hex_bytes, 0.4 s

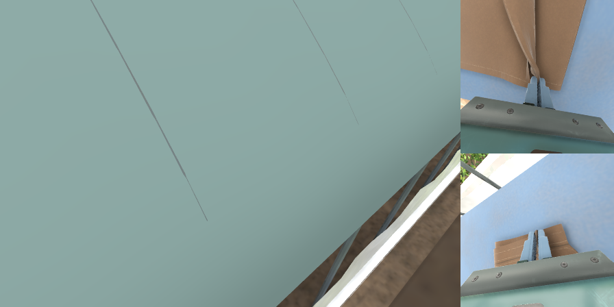R 364 1031 1034, 59 76 -28, -73 34 -60, 7. L -4 1030 1300, 8 100 5, -78 9 -62, 4. Base. Camera 1065, 1 66 75, 100 -2 0

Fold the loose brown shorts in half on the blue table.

8098277FB800800800EF48018337FA81B7F4805FFF800800800
